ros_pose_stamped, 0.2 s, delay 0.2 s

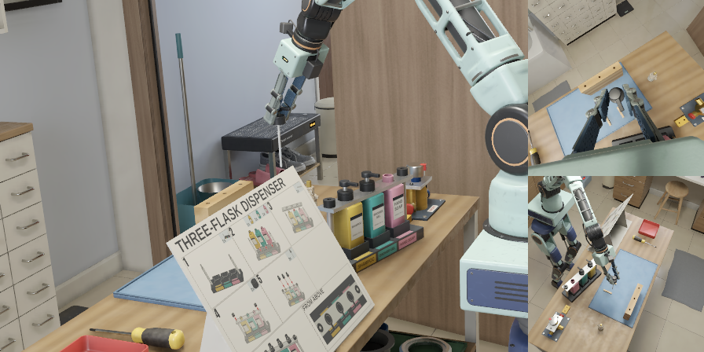R 645 -361 301, 50 -17 -85, -31 -95 1, 31. Base. Camera -229 1320 694, 46 -84 -27, -88 -46 -8
pose: {position: {x: 0.6455, y: -0.3611, z: 0.3012}, orientation: {x: 0.949, y: -0.150, z: 0.273, w: 0.049}}
gripper: {position: 0.0311}
base: {forward: 0.0000, left: 0.0000, turn_left: 0.000}

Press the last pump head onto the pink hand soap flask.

pose: {position: {x: 0.5246, y: -0.3872, z: 0.3001}, orientation: {x: 0.943, y: -0.193, z: 0.264, w: 0.058}}
gripper: {position: 0.0000}
base: {forward: 0.0000, left: -0.0002, turn_left: 0.000}
